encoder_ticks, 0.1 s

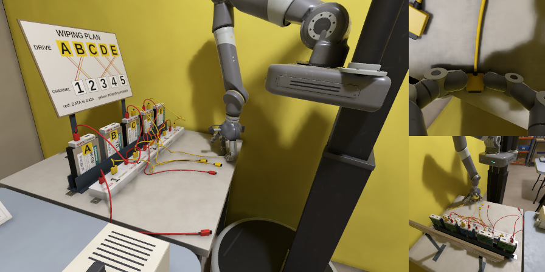R joints 2 65 3 137 18 -29 35, 332 -2 9, 5 -4 -100, 79 -62 6, 18, tips 0 -23 158, 30 124 157, 0 18 161, -30 125 157. Torso joints 863. Base. Camera -54 755 454, 52 -76 -39, -80 -59 8
2067,2792,2079,3602,2256,1716,2445,18,0,-23,158,30,124,157,0,18,161,-30,125,157,863,0,0,2048

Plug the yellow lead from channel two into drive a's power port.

2067,2792,2079,3601,2256,1717,2445,2,0,-21,156,30,119,161,0,13,158,-30,122,160,863,0,0,2048
